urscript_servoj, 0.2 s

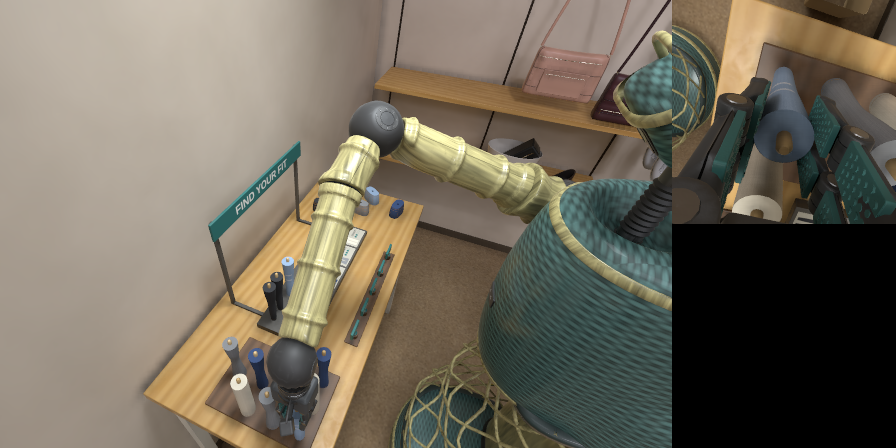R joints 115 -12 61 94 -64 -57 6, 556 329 155, 0 0 -100, 100 -8 0, 32. Torso joints 720. Camera 413 579 963, 21 -71 -67, -95 -32 4
servoj([1.9996, -0.2051, 1.0657, 1.6427, -1.1192, -0.9964, 0.1093])
rq_move(182)
set_torso([0.720])

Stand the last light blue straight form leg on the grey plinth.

servoj([2.0366, -0.1825, 1.1082, 1.6475, -1.0872, -1.0414, 0.0938])
rq_move(221)
set_torso([0.719])
